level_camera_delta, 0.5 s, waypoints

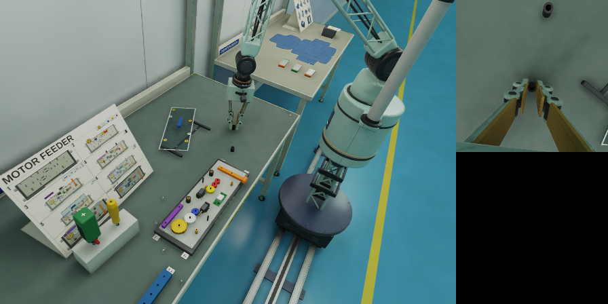R 146 871 1142, 0 100 0, -100 0 -1, 18. Base. Camera 1705, 9 68 73, 99 -13 0

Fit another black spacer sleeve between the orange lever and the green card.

R497455410500500500496 B500500500
